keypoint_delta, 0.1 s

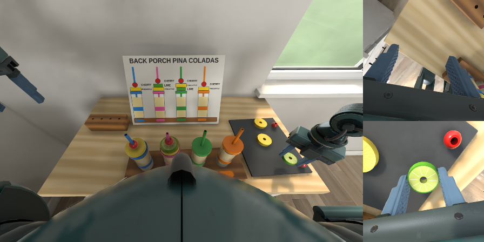R 392 416 178, 0 100 0, 72 0 -69, 43. L -412 202 233, 0 100 -1, 91 0 42, 71. Base. Head 0 50. Camera 471, 0 77 64, 100 0 0

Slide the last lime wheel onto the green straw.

R477459514503500493497500507 L500500500 B500500500
